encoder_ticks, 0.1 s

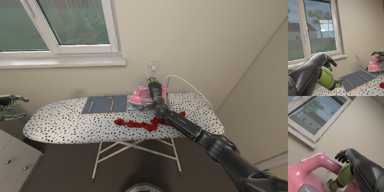R joints 36 24 -51 90 -50 -41 87, 659 -97 994, 86 7 -51, 51 4 86, 69, tips 13 5 122, 22 90 125, 4 89 125, -13 90 122, -28 91 109. L joints -8 56 38 88 122 -64 -31, 439 467 1099, 43 -67 -61, -78 6 -62, 29, tips 15 -16 124, 15 -77 125, 6 -44 75, -10 -40 66, -21 -39 59. Torso joints 459. Base. Head -6 43. Camera 104 -6 1434, 73 -7 -68, -10 -100 0
2461,2320,1466,3071,1482,1585,3040,69,13,5,122,22,90,125,4,89,125,-13,90,122,-28,91,109,1961,2680,2480,3054,3435,1316,1693,29,15,-16,124,15,-77,125,6,-44,75,-10,-40,66,-21,-39,59,459,0,0,2048,1984,2537

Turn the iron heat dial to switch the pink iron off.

2444,2329,1466,3096,1478,1576,3038,77,16,-2,122,22,89,125,4,89,125,-13,91,122,-28,91,108,1961,2680,2480,3055,3435,1317,1694,29,15,-17,124,15,-77,125,6,-44,75,-10,-41,66,-21,-39,59,459,0,0,2048,1983,2537
